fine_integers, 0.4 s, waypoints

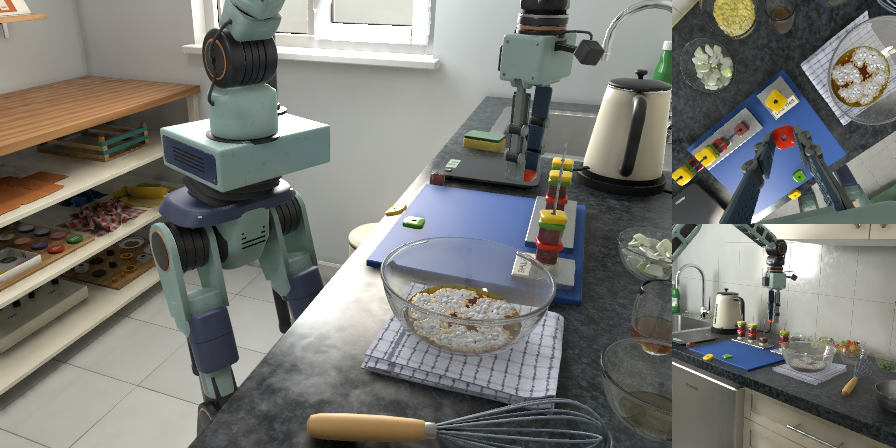R 558 129 175, 1 0 -100, 3 -100 0, 33. Base. Camera 966 -628 442, -67 62 -41, 68 73 0
55760,12869,17477,31410,458,124,3329,0,0,0

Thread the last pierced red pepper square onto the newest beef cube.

56030,21338,18299,30951,5635,13,3069,-2,0,0
